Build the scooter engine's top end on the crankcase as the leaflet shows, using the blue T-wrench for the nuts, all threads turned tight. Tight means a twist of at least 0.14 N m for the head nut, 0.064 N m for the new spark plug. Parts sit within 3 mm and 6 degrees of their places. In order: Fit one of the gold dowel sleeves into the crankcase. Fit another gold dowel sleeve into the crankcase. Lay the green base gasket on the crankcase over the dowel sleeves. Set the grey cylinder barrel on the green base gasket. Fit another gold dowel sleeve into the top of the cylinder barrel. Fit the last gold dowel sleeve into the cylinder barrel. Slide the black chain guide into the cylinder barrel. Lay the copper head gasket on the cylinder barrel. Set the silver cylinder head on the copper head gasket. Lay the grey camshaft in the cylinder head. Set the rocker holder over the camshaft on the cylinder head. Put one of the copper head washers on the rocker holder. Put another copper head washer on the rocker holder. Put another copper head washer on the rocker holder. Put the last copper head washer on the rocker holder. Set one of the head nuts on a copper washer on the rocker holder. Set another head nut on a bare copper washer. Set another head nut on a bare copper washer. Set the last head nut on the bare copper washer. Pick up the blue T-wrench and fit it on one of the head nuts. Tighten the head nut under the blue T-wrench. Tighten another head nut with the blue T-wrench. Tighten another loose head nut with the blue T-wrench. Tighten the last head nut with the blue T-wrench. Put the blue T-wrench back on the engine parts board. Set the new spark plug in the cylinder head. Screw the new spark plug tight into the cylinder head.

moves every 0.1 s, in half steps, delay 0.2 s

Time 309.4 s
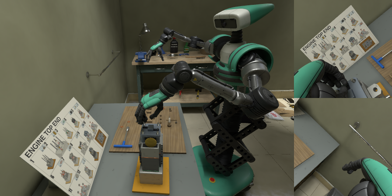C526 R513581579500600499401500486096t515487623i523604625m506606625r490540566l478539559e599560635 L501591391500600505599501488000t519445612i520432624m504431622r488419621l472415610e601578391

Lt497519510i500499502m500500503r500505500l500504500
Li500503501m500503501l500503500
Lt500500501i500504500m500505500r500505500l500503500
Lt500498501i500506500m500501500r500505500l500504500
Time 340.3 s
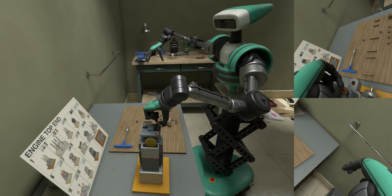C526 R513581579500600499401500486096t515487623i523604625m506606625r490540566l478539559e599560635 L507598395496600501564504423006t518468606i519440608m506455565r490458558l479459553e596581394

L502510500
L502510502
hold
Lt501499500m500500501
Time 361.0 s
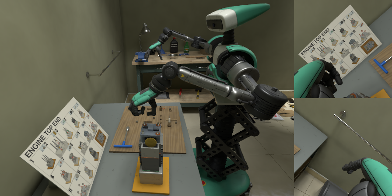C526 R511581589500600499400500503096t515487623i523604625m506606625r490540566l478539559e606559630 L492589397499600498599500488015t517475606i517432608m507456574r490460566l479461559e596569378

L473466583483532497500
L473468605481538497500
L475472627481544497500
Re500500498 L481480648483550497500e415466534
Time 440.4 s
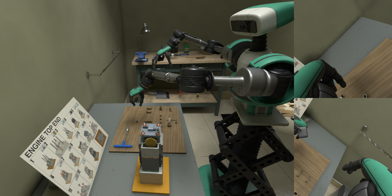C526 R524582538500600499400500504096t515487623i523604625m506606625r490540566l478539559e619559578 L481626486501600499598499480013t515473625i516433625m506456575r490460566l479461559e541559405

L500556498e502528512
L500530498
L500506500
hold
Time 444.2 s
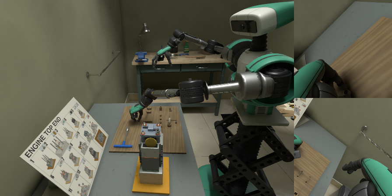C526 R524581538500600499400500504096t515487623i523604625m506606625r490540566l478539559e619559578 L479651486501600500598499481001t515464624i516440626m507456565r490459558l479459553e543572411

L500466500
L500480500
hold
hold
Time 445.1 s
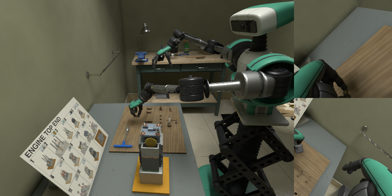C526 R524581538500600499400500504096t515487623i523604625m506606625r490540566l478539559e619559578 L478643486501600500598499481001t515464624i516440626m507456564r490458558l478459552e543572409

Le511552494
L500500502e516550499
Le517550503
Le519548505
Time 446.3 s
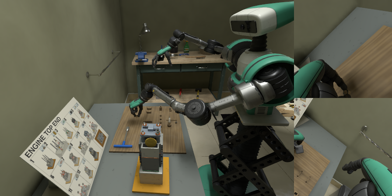C526 R524581538500600499400500504096t515487623i523604625m506606625r490540566l478539559e619560578 L478643486501600500598499482001t515464624i516440626m507456564r490458558l478459552e552598411

L500480500
L500456500
L498428500
L498410498500502500500
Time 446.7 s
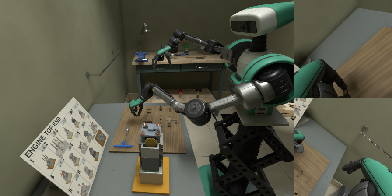C526 R524581538500600499400500504096t515487623i523604625m506606625r490540566l478539559e619560578 L478639486501600500598499482001t515464624i516440626m507456564r490458558l478459552e551596411

L500398500
L500394500
L500392502
L500394498e483448507
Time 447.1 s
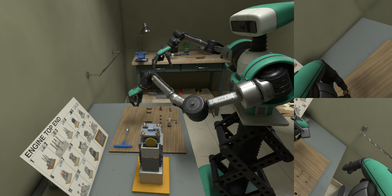C526 R524581538500600499400500504096t515487623i523604625m506606625r490540566l478539559e619560578 L478621486500600500598500481001t515464624i516440626m507456564r490458558l478459552e549592411

L504396487e483450497
L507404472
L515434442500504500500
L525462416500508500500
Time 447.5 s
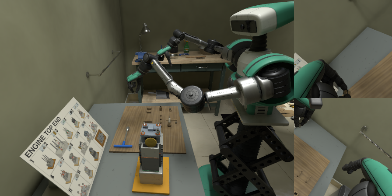C526 R524582538500600499400500504096t515487623i523604625m506606625r490540566l478539559e619559578 L479596483500600500598500481001t515464624i516440626m507456564r490458558l478459552e545580410

L530486399500508498500
L529496397500508498500
L529500397500508500500
L531500396500508500500
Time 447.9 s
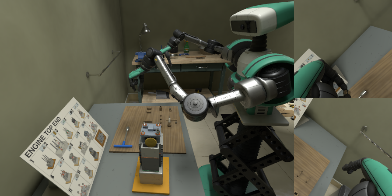C526 R524581538500600499400500504096t515487623i523604625m506606625r490540566l478539559e619559578 L485591463500600501597501476001t515464624i516440626m507456564r490458558l478459552e546585392

L531500396500506498500e531512405
L529500397500508498500
L529500397500508498500
L531500396500508498500
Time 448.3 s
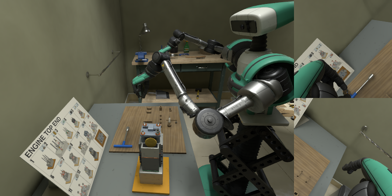C526 R524581538500600499400500504096t515487623i523604625m506606625r490540566l478539559e619559578 L491590441498600501596502470001t515464624i516440626m507456564r490458558l478459552e552588372

L531500396500508498500
L529500397500508498500
L529500397500508498500
L529500397500506500500
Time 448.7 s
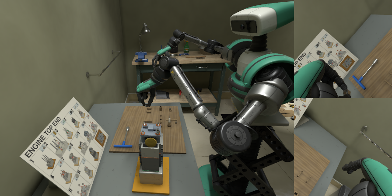C526 R524581538500600499400500504096t515487623i523604625m506606625r490540566l478539559e619559578 L498590419499600501594502465001t515464624i516440626m507456564r490458558l478459552e565588353

L530500401500506500500
L527498407500506498500
L521496429500506498500t502492498r500499499e561474458
L515498450500504500500
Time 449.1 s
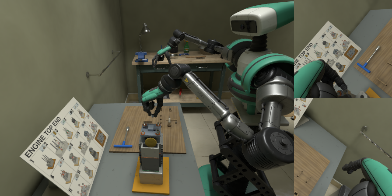C526 R524581538500600499400500504096t515487623i523604625m506606625r490540566l478539559e619559578 L504590397498600501592502461001t515464624i516440626m507456564r490458558l478459552e583581336

L507500474500502500500
hold
hold
hold
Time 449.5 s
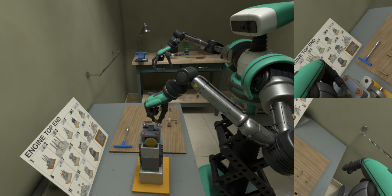C526 R524581538500600499400500504096t515487623i523604625m506606625r490540566l478539559e619560578 L506590391498600501591502459001t516464625i516441626m507456564r490458557l478459552e588581334

L505502507
L511506514500502498500
L514508518498504498500
L512506518
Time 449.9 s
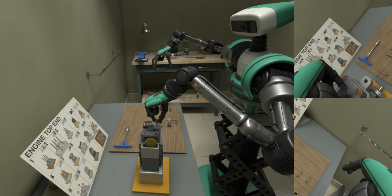C526 R524581538500600499400500504096t515487623i523604625m506606625r490540566l478539559e619560578 L507591392499600501591501458001t516464625i516441626m507456564r490458557l478459552e588581334

L506502511
L503500504
hold
hold
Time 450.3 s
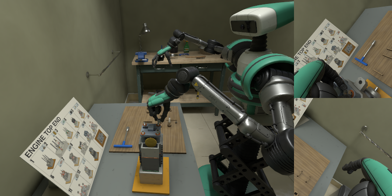C526 R524581538500600499400500504096t515487623i523604625m506606625r490540566l478539559e619559578 L509592394499600500590501457001t516464625i516441626m507456564r490458557l478459552e588581334

hold
Lt500492498
L498498502
hold
hold
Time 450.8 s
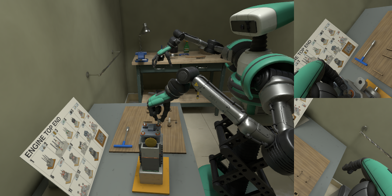C526 R524581538500600499400500504096t515487623i523604625m506606625r490540566l478539559e619560578 L509592395499600500590501457001t516464625i516441626m507456564r490458557l478459552e588581334

L500504498
L498506498
L496506499
L496504499
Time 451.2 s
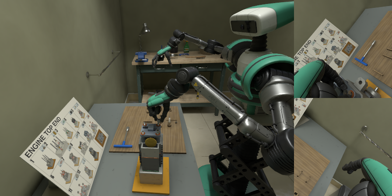C526 R524581538500600499400500504096t515487623i523604625m506606625r490540566l478539559e619560578 L508592395499600500590501457001t515464625i516441626m507456564r490458557l478459552e588581334

hold
L500502500
L502506500
L502508500
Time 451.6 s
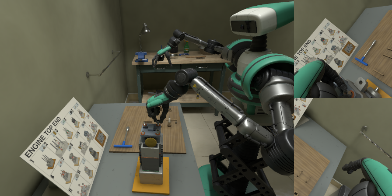C526 R524581538500600499400500504096t515487623i523604625m506606625r490540566l478539559e619560578 L508593394499600500590501457001t515464625i516441626m507456564r490458557l478459552e588581334

hold
Lt500494498i501507498
Lt500498499i500502499
Lt500501500i500499500
Lt500501500i500499500
Lt500502500i500498500
Lt500502500i499498500
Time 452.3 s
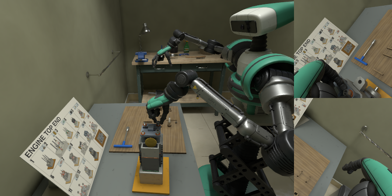C526 R524581538500600499400500504096t515487623i523604625m506606625r490540566l478539559e619560578 L508594394499600500590501457004t515466625i516439626m507456564r490458557l478459552e588582334

Lt500506500i499495500m500500502r500501501l500500501
Lt500507500r500500502l500500503
Lt500505500m500503504r500502506l500501503
Lm500503505l500500503
Lr500500503l500500502
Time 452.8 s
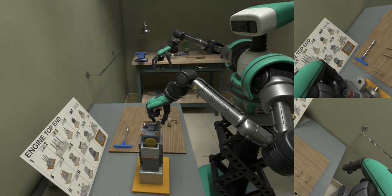C526 R524581538500600499400500504096t515487623i523604625m506606625r490540566l478539559e619560578 L508594394499600500590501457013t515473625i515434626m507457567r490459560l478459555e588582334

Lr500500502
Lt500500499m500499502r500500502l500500502
Lr500500502
Lr500500502l501500501
Lm499499502l501501501
hold
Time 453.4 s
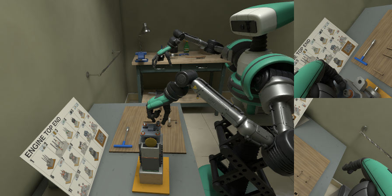C526 R524581538500600499400500504096t515487623i523604625m506606625r490540566l478539559e619560578 L508594394499600500590501457013t515473624i515433626m506458573r490460566l478460559e588582334

hold
L502480500m500499501l500501501
L503464504502504500500
L507470517502512502500
L513490534500522500500
L518510550500532500500
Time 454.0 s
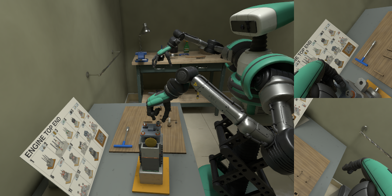C526 R524581538500600499400500504096t515487623i523604625m506606625r490540566l478539559e619559578 L508589395499600501589501455013t515473624i515433626m506457574r490460566l478461560e587580334

L521524555500536500500
L523530557500538500500
L521530559502538500500
L521530559502538500500
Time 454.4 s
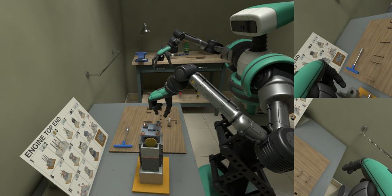C526 R524581538500600499400500504096t515487623i523604625m506606625r490540566l478539559e619560578 L512592406499600500576501435013t515473624i515433626m506457574r490460566l478461560e583583337

L521530557500538500500
L521530557500538500500
L523530557502536500500
L523530557502536498500
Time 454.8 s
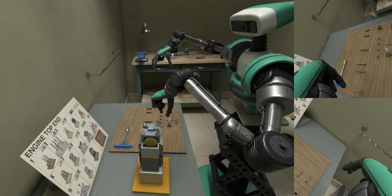C526 R524581538500600499400500504096t515487623i523604625m506606625r490540566l478539559e619559578 L517599419499600500555501416013t515473624i515433626m506457574r490460566l478461560e578589342

L521528557500538500500
L521528559500538500500
L521530559502536500500
L523530557502536500500
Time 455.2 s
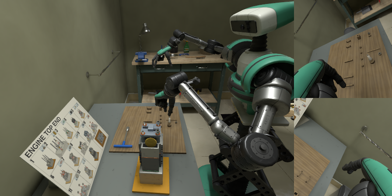C526 R524581538500600500400500504096t515487623i523604625m506606625r490540566l478539559e619559578 L521605430499600500532501405013t515473624i515433626m506457574r490460566l478461560e574594348

L523530555500538500500
L521530557500538500500
L521528559500536500500
L521528557500536500500
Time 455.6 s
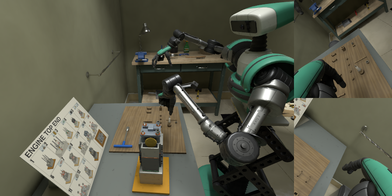C526 R524581538500600500400500504096t515487623i523604625m506606625r490540566l478539559e619559578 L526612444500600500501500400013t515473624i515433626m506457574r490460566l478461560e567600360

L521530557500538500500
L523530557500538500500
L523528557502538500500
L521528557502536500500
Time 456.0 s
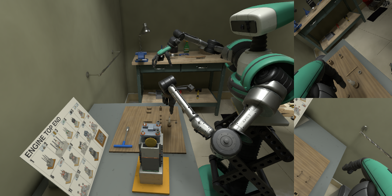C526 R524581538500600500400500504096t515487623i523604625m506606625r490540566l478539559e619559578 L531619457500600500473500404013t515473624i515433626m506457574r490460566l478461560e562603371

L521530557500536500500
L521530557500538500500
L521536555500536500500
L516558544500526502500
